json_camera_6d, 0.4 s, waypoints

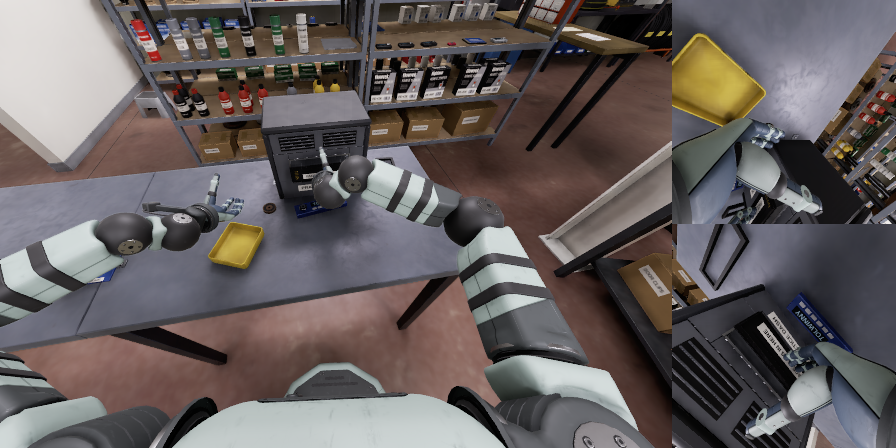R -40 -169 636, -22 -85 49, -3 50 86, 81, tips 12 -10 103, 18 89 104, 4 90 105, -11 90 102. L -290 -89 590, 8 -86 50, -2 -50 -87, 81, tips 12 11 103, 18 -87 105, 3 -90 106, -11 -90 102. Base. Camera 571, 0 -61 -79
{"right": {"position": [-0.040, -0.169, 0.636], "rotation": [0.976, -0.174, 0.132, -0.027, 0.502, 0.864], "gripper": 0.081, "thumb": [0.012, -0.010, 0.103], "index": [0.018, 0.089, 0.104], "middle": [0.004, 0.090, 0.105], "ring": [-0.011, 0.090, 0.102]}, "left": {"position": [-0.290, -0.089, 0.590], "rotation": [-0.997, -0.056, 0.059, -0.023, -0.499, -0.866], "gripper": 0.081, "thumb": [0.012, 0.011, 0.103], "index": [0.018, -0.087, 0.105], "middle": [0.003, -0.090, 0.106], "ring": [-0.011, -0.090, 0.102]}, "base": [0.000, 0.000, 0.000]}

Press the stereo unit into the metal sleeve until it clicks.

{"right": {"position": [-0.046, -0.200, 0.660], "rotation": [0.976, -0.174, 0.132, -0.030, 0.492, 0.870], "gripper": 0.081, "thumb": [0.012, -0.010, 0.104], "index": [0.018, 0.089, 0.105], "middle": [0.004, 0.089, 0.106], "ring": [-0.011, 0.090, 0.102]}, "left": {"position": [-0.290, -0.090, 0.591], "rotation": [-0.997, -0.056, 0.059, -0.023, -0.500, -0.866], "gripper": 0.081, "thumb": [0.012, 0.011, 0.104], "index": [0.018, -0.089, 0.104], "middle": [0.003, -0.090, 0.105], "ring": [-0.010, -0.090, 0.102]}, "base": [0.000, 0.000, 0.000]}
